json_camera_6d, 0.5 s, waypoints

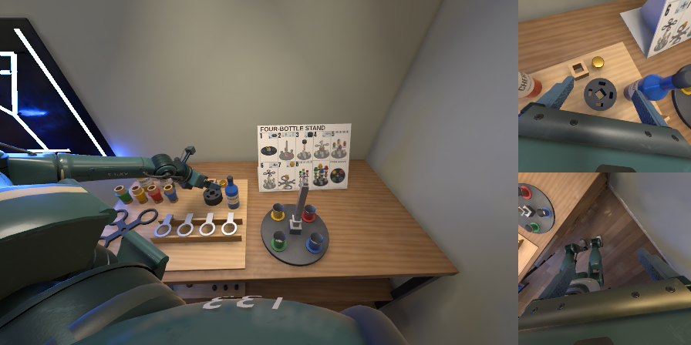R 381 91 101, 0 76 64, 87 32 -38, 110. L -205 37 695, 38 26 89, 82 35 -45, 102. Base. Head 30 40. Camera 594, 0 -77 -64
{"right": {"position": [0.381, 0.091, 0.101], "rotation": [0.500, -0.558, 0.662, 0.866, 0.323, -0.382], "gripper": 0.110}, "left": {"position": [-0.205, 0.037, 0.695], "rotation": [0.431, -0.899, 0.076, 0.818, 0.354, -0.453], "gripper": 0.102}, "base": [0.000, 0.000, 0.000], "head": [0.523, 0.699]}

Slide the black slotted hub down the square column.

{"right": {"position": [0.381, 0.091, 0.101], "rotation": [0.500, -0.558, 0.662, 0.866, 0.323, -0.382], "gripper": 0.110}, "left": {"position": [-0.201, 0.092, 0.747], "rotation": [0.434, -0.897, 0.087, 0.816, 0.350, -0.460], "gripper": 0.102}, "base": [0.000, 0.000, 0.000], "head": [0.522, 0.699]}
